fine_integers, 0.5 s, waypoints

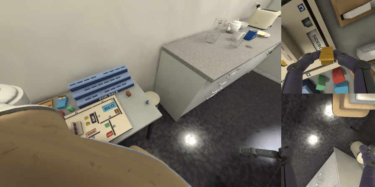R 281 -301 280, 0 0 -100, 0 100 0, 126, tips 0 -74 146, 0 74 147. L -1 594 92, 0 1 -100, -61 79 1, 17, tips 0 15 145, 0 -18 146. Base. Head 29 52. Camera 81 38 665, 54 30 -79, 48 -88 0
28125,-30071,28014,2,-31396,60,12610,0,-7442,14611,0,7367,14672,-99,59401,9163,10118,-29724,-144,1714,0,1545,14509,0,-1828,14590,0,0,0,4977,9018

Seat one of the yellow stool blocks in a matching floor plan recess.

28119,-30076,27998,2,-31393,29,12610,0,-7436,14613,0,7360,14675,8789,50972,9062,-2323,-31339,41,228,0,-1082,13105,0,2113,12269,6,-10,-3,4953,9025
